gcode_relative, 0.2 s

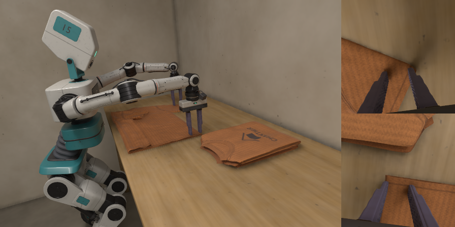R 621 -241 821, 0 0 -100, -98 -21 0, 42. L 630 280 822, 0 -1 -100, 98 20 0, 42. Base. Camera 382 -1265 1284, 12 94 -32, 98 -16 -10

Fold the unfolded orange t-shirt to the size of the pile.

T2 G91 G1 X0.1 Y0.1 Z-1.3
